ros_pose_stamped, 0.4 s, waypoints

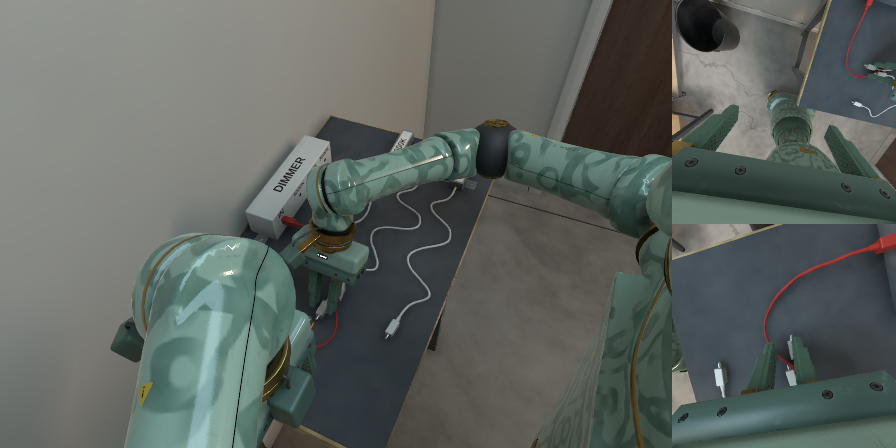R 513 -88 51, 2 36 -93, 100 -4 1, 21. L 415 161 293, 1 0 -100, 0 -100 0, 110. Base. Camera 272 257 743, 32 -55 -77, -90 -43 -7
right_pose: {position: {x: 0.5133, y: -0.0877, z: 0.0505}, orientation: {x: -0.707, y: -0.683, z: -0.133, w: 0.123}}
right_gripper: {position: 0.0208}
left_pose: {position: {x: 0.4154, y: 0.1608, z: 0.2934}, orientation: {x: 1.000, y: 0.002, z: 0.003, w: 0.002}}
left_gripper: {position: 0.1100}
base: {forward: 0.0000, left: 0.0000, turn_left: 0.000}

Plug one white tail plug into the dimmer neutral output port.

right_pose: {position: {x: 0.5244, y: -0.0897, z: 0.0312}, orientation: {x: -0.711, y: -0.681, z: -0.130, w: 0.120}}
